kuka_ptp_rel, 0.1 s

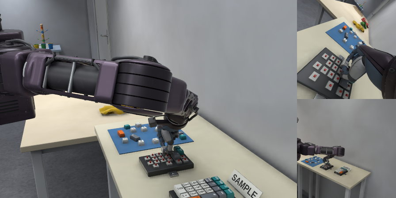R joints 89 64 -111 106 112 -40 -49, 436 -188 26, 0 0 -100, 26 96 0, 7, tips 15 25 90, 15 51 92, 5 38 53, -9 36 47, -18 35 43. Torso joints 667. Base. Camera -20 -859 428, 50 82 -29, 85 -53 -4

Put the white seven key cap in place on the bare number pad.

PTP_REL {A1 -0.26, A2 -0.02, A3 0.10, A4 -0.10, A5 -0.03, A6 0.08, A7 -0.12}
GRIP(0.0)
SET_ring({ring_x 0.1, ring_y -0.5, ring_z 1.1})
SET_little({little_x -0.3, little_y 0.0, little_z 1.0})
